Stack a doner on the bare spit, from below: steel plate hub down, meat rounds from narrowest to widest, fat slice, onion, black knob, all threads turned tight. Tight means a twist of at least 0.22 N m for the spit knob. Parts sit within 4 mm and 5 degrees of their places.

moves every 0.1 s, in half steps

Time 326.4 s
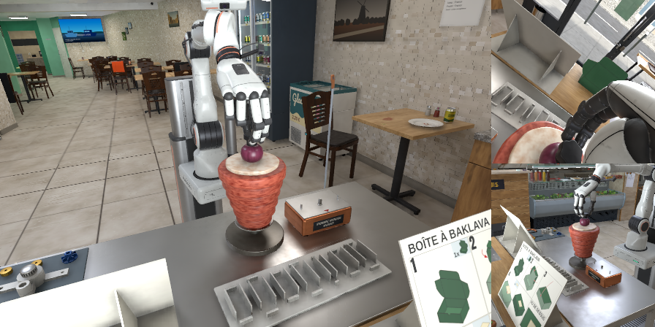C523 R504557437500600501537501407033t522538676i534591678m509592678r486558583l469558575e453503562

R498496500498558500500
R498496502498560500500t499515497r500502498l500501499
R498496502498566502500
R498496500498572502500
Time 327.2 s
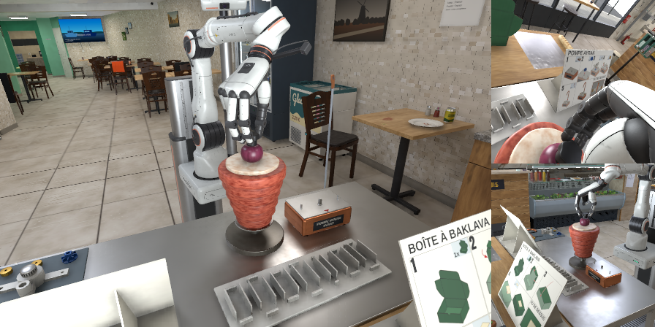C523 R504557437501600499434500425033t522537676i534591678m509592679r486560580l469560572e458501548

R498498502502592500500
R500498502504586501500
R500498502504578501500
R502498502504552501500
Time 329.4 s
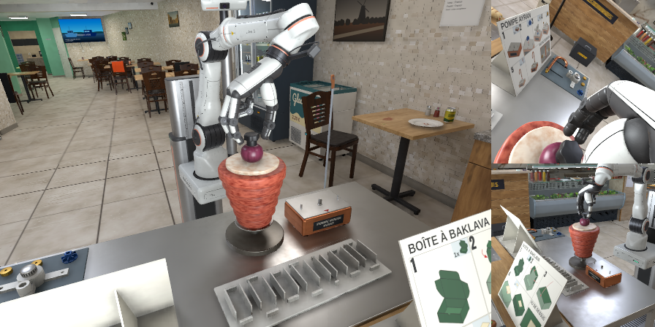C523 R504557437499600501408500462051t521531676i534603678m509603678r486557590l470555583e470504533

R497496504498414500500r500500503
R497496504498408500500r500500503
R497496504498406500500r500500503
R498496502496406497500
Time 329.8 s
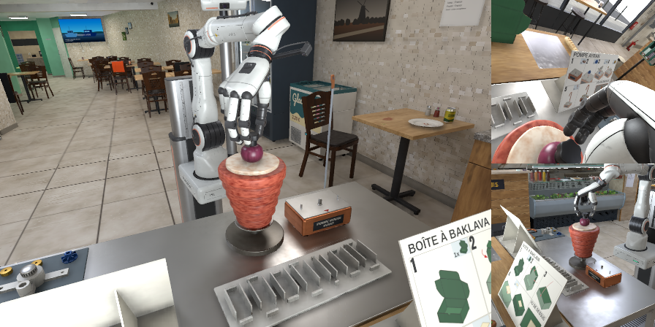C523 R504557437499600502446501416051t521531676i534603678m509602678r486557593l470555584e457501549

R498496502496414497500
R497498504496422497500
R500498502498428498500
R498498502496436497500
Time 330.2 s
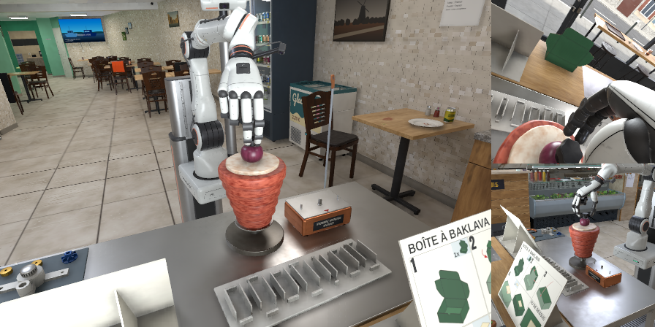C523 R504557437499600501509501400051t521531676i534603678m509602678r486557594l470555585e451503561

R498498500496442497500
R496498501498442498500
R498498500500442498500
R498500500500442498500
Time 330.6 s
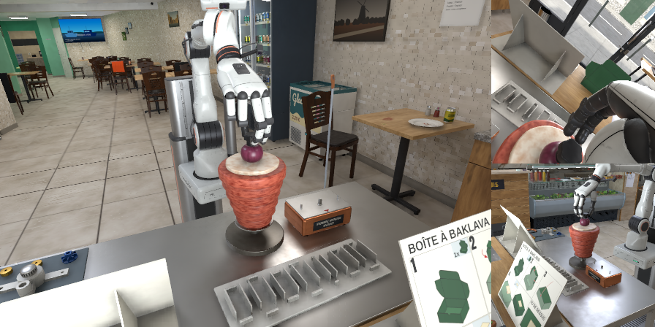C523 R504557438499600500546501411051t521531676i534603678m509602678r486557594l470555585e453503562

R498498500498442498500
R498500500500442498500
R498500500500440498500
R498500498502436500500
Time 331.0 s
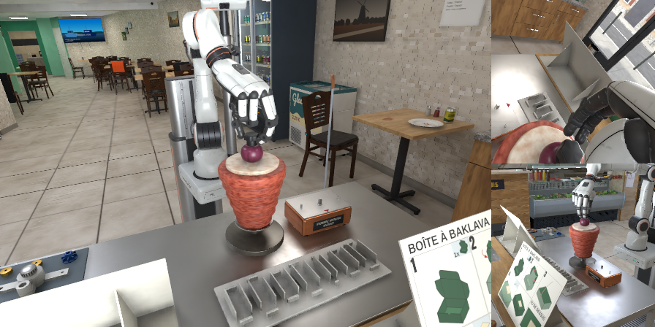C523 R504556437500600499583499444051t521531676i534603678m509602678r486557594l470555585e456502555

R498500500502432500500
R500502500502428500500
R500500500504422501500
R500500498504420501500t500503500i500496500m500497500
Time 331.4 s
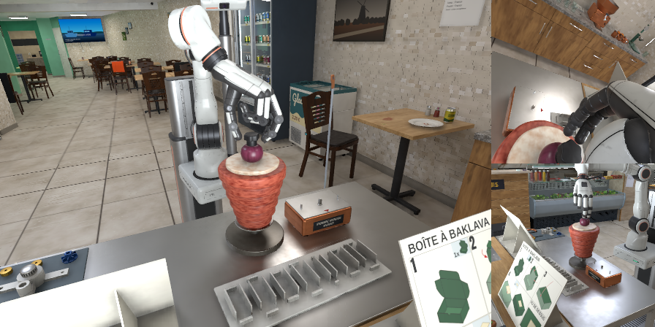C523 R504556437500600498600500497050t521531676i534602678m509602678r486557594l470555585e459502539

R500502498504420501500t500504500i500494500m500495500
R500502500504428501500t500504500i500494500m500495500
R500500500506458501500t500504500i499494500m500495500
Rt500503500i499494500m500495500
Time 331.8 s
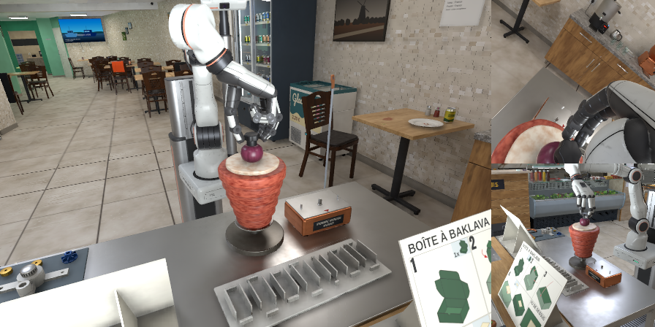C523 R504556437500600499593500537038t522535676i534594678m509596678r486557594l470555585e461505523

Rt500504500i500494500m500495500
R500498502502508500500t500498500i500499500m500495500
R498500502500536500500t500501500i500497499m500499500
R497500504500564500500t500509498i499495498m500498498r500500498l500501499
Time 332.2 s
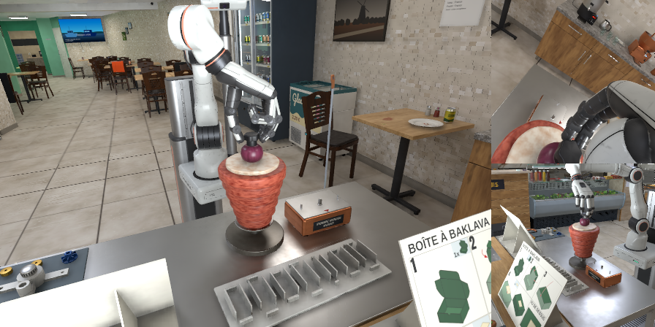C523 R504557437500600500598500520036t521535677i534592678m509592678r486557594l470555584e461504525

R497498504498578500500t501517497i499491498m500495498r500500496l500500496
R498498502496582497500t503520495i499490497m500492497r500500496l501500496
R498496502496580497500r499500496l501501496
R498496502496574499500t504520495i498489497m500491497r499500496l501501496
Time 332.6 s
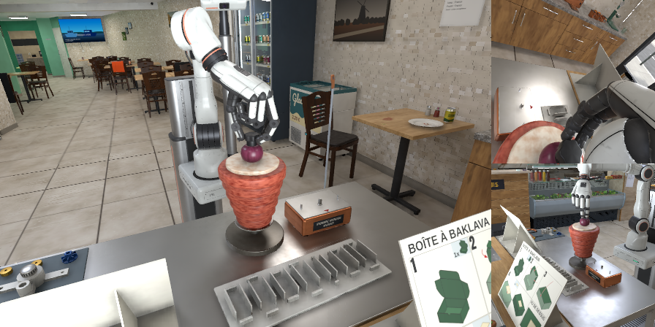C523 R504557437500600502592501462033t520537676i534591678m509592678r486557588l470556579e458501544

R500496502494568499500r500500496
R500496502494566499500r500501496l500501497
R499496504496562499500r500501496l500501497
R500496502496558499500
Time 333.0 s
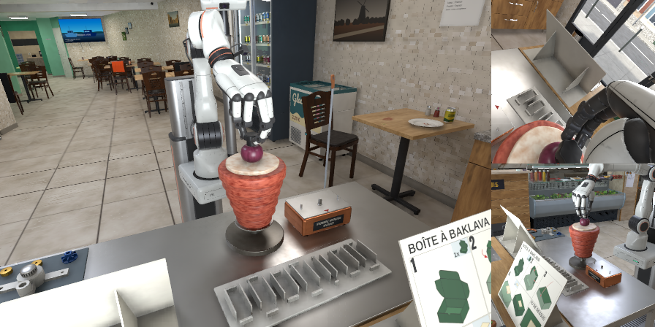C523 R504557437500600501564501423033t520537676i534591678m509592678r486558583l469557575e456502557

R500496502496558499500m499491497r500501497l500501497
R500496502498558502500
R500496502498558502500r499502498l500501498
R500496502498558500500
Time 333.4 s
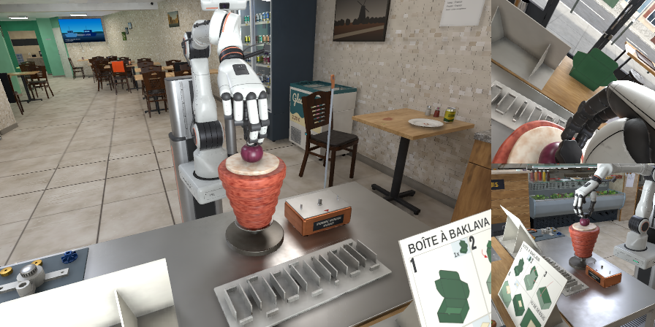C523 R504557437501600501526500403033t521537676i534592678m509592678r486559581l469559573e452503563

R500496502498560500500
R500496500498564502500t504519496r500502499l500501500
R500494500498570502500
R500494500500574502500
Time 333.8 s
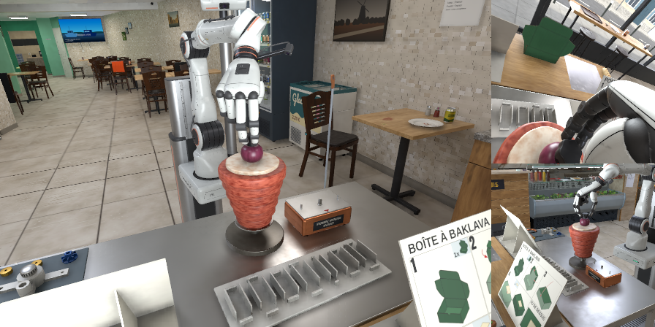C523 R504557437501600500476500403033t521538677i534592678m509592678r486561580l468560572e451502559

R500496500500584500500
R500496500500592500500
R500496500502594502500
R500496498502592502500
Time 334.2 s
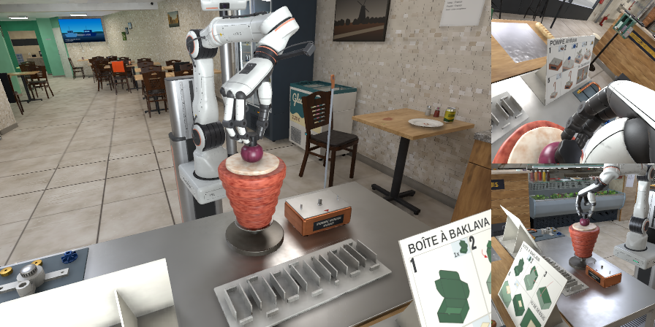C523 R504557437501600499421500439033t521537677i534592678m509592678r486561580l468560572e460501545

R500496498502588500500
R500496500502582500500
R500496498502564500500
R500498498502534500500
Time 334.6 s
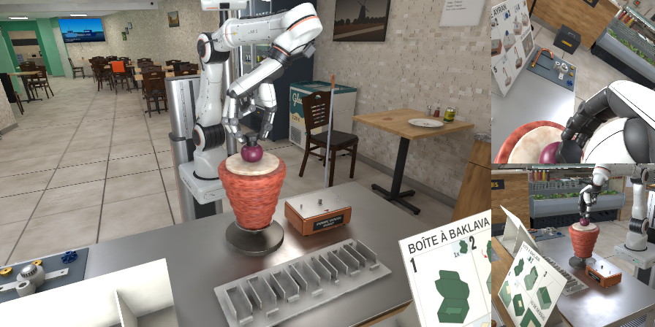C523 R504557437500600498401500485033t520538677i534592678m509592678r486561580l468560572e472504530

hold
R500496500t507519495i498488497m500490496
hold
hold
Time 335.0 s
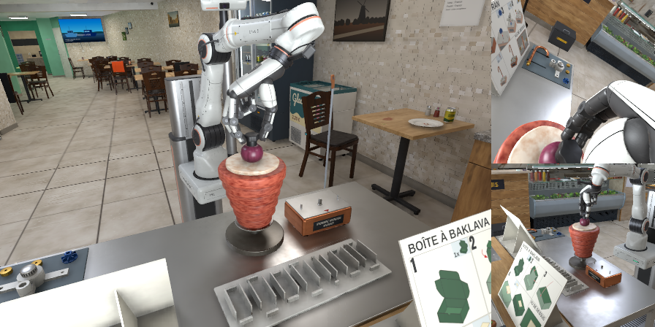C523 R504557437500600499401500489033t521538677i534592679m509592678r486561580l468560572e473505528

Rt503510498i499493498m500494498
Rt500501500i500499500m500499500
Rt499499500i500501500m500501500
Rt500499500i500501500m500501500
Rt500498500i500502500m500502500
Rt500497500i500502500m500502500
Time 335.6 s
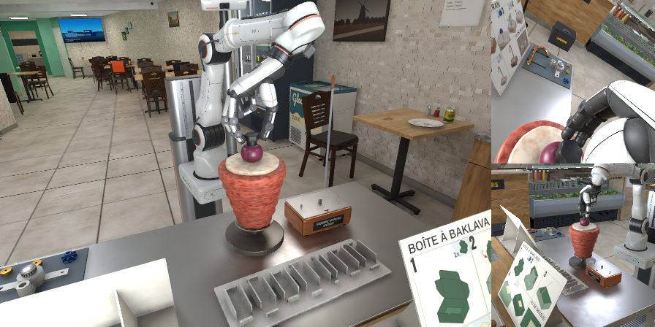C523 R504557437500600499401500489039t520535677i535595679m509596679r486561580l468560572e473505528

Rt501493500i499509499m500508499r500499502l500499502
Rt501495500i499508499m500508499r500497508l501497507
Rt501498500i500505500m500505500r500498506l501498505
Ri500501500r500496506l501498507
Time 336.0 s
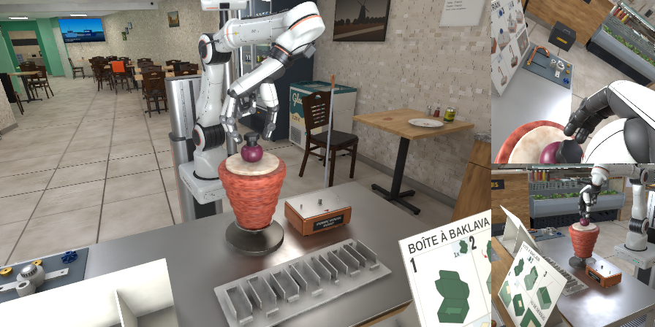C523 R504557437500600499401500489051t521530677i534603678m509603678r486559586l469557578e474505528

R498498502500488500500m500499500r500497505l500501504
R498498502502460500500i500499500l501500502
R495498503500434502500r500500503l501500502
R495496503498418500500r500501502
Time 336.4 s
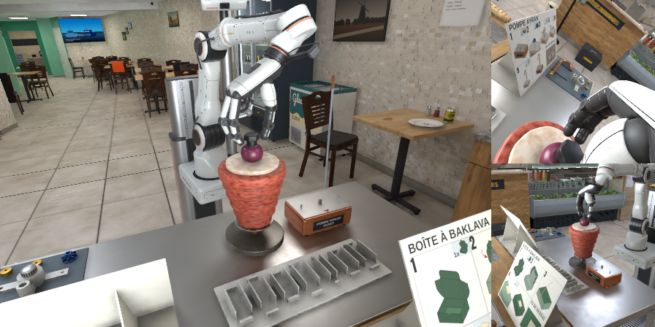C523 R504557437499600501410500456050t521531677i534602678m509603678r486556592l470557583e469503534

R498494502498410500500r500501502
R500494502498406500500r500501502l500499501
R500496502498406500500
R497496504496408497500l501499501
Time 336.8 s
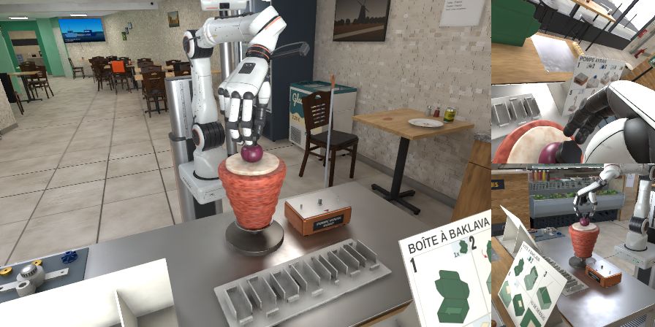C523 R504557437499600502460501408050t521531677i534602678m509602678r486557594l469556584e456501551

R498498502496414497500
R498496502496424497500
R498498502496434497500
R498498502496438497500t500503500i500496500m500497500
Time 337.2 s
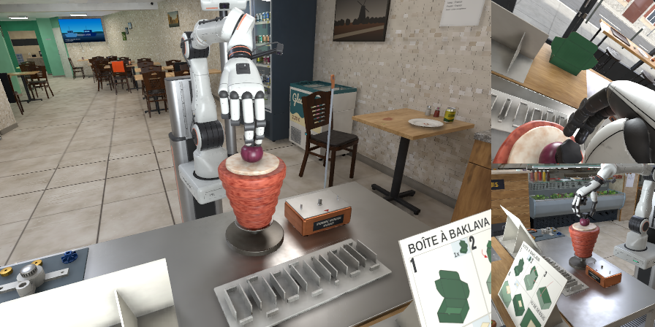C523 R504557437499600501514501401050t521531677i534602678m509602678r486557594l470555584e451503561

R498498502498440498500t500505500i500494500m500495500
R498498500498442498500t500505500i500494500m500495500
R498498498498458498500t500505500i500493500m500495500
Rt500504500i500494500m500495500
